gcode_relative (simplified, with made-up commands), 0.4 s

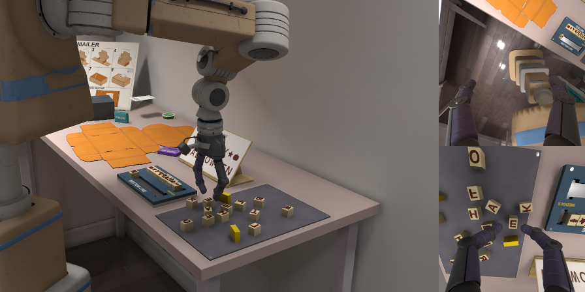R 312 -340 42, 0 0 -100, 43 90 0, 32, tips 0 -25 146, 0 24 146. L 282 202 368, 0 0 -100, 0 -100 0, 126, tips 0 75 146, 0 -74 147. Base. Camera -636 -821 515, 85 41 -32, 44 -90 1

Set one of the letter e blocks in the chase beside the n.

T1 G91 G1 X-9.1 Y-43.0 Z-0.6 A0.1 B-0.2 C9.0 S35.0
T1 M100 (thumb) 0.0 1.5 0.0
T1 M100 (index) 0.0 -1.6 0.7
T2 G91 G1 X-0.1 Y-0.2 Z0.1
